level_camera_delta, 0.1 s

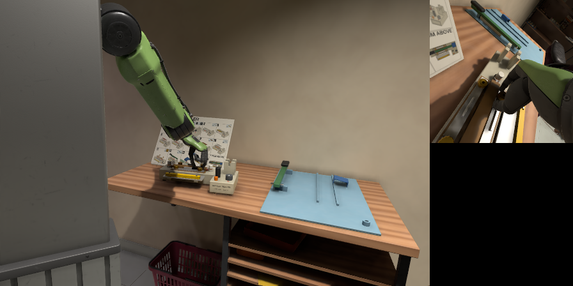R -62 333 1139, -3 100 1, 98 3 -20, 12, tips 16 30 124, 15 70 126, 6 43 74, -10 41 66. Base. Camera 1235, 1 20 98, 100 -4 0

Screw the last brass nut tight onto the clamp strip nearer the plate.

R496500482499500498498t500499500i500496499m500500500r500500500 B500500500
